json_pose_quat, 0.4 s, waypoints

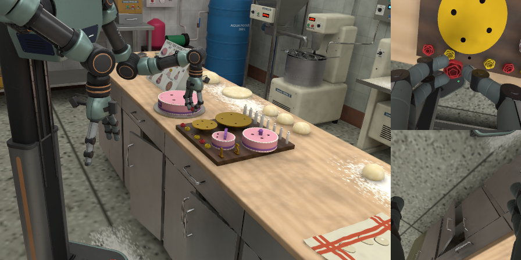R 359 -360 266, 0 0 -100, 0 100 0, 126, tips 0 -75 146, 12 74 147, -12 74 147. L 457 346 135, -1 1 -100, 78 -63 -1, 14, tips 0 15 145, 12 -16 146, -12 -15 146. Base. Camera 766 -1165 727, -17 89 -41, 97 22 6
{"right": {"position": [0.359, -0.360, 0.266], "rotation": [0.001, 0.000, -1.000, -0.001], "gripper": 0.126, "thumb": [0.000, -0.075, 0.146], "index": [0.012, 0.074, 0.147], "middle": [-0.012, 0.074, 0.147]}, "left": {"position": [0.457, 0.346, 0.135], "rotation": [0.008, -0.902, -0.432, 0.000], "gripper": 0.014, "thumb": [0.000, 0.015, 0.145], "index": [0.012, -0.016, 0.146], "middle": [-0.012, -0.015, 0.146]}, "base": [0.000, 0.000, 0.000]}

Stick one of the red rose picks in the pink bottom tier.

{"right": {"position": [0.360, -0.359, 0.267]}, "left": {"position": [0.437, 0.433, 0.166], "rotation": [0.012, -0.916, -0.402, 0.004], "gripper": 0.000, "thumb": [0.000, -0.005, 0.136], "index": [0.012, 0.000, 0.140], "middle": [-0.012, 0.000, 0.141]}}
